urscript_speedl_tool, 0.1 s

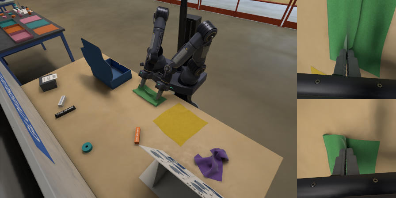R -106 845 1011, -41 85 -34, 64 53 55, 2. L 15 844 865, -41 84 -35, 63 54 56, 2. Base. Camera 1675, -4 70 71, 100 6 0

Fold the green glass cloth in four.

speedl(in_tool([-0.012, 0.042, -0.009, 0.00, 0.00, 0.00]), a=5) # right
rq_move(254) # right
speedl(in_tool([-0.021, 0.011, 0.015, 0.00, 0.00, 0.00]), a=5) # left
rq_move(255) # left
set_base([0.000, 0.000, 0.00])
